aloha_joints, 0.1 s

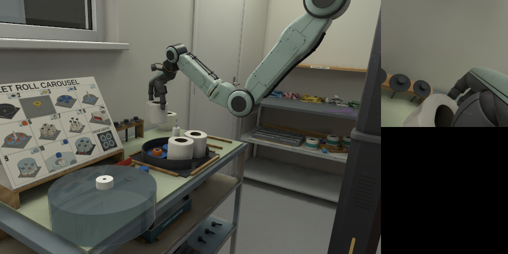R joints -2 28 95 -15 -89 20, 733 -8 1074, 1 0 -100, 93 -38 1, 61, tips 19 2 149, 20 111 151, 8 54 76, -14 51 68. Torso joints 773. Base. Camera -119 988 1342, 53 -80 -27, -82 -56 5
[-0.039, 0.489, 1.667, -0.254, -1.547, 0.355, 0.53, 0.019, 0.002, 0.149, 0.020, 0.111, 0.151, 0.008, 0.054, 0.076, -0.014, 0.051, 0.068, 0.773, 0.000, 0.000, 0.000]

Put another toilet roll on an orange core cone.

[-0.138, 0.420, 1.760, -0.344, -1.620, 0.481, 0.40, 0.020, 0.008, 0.150, 0.020, 0.105, 0.151, 0.008, 0.054, 0.076, -0.014, 0.051, 0.068, 0.773, 0.000, 0.000, 0.000]
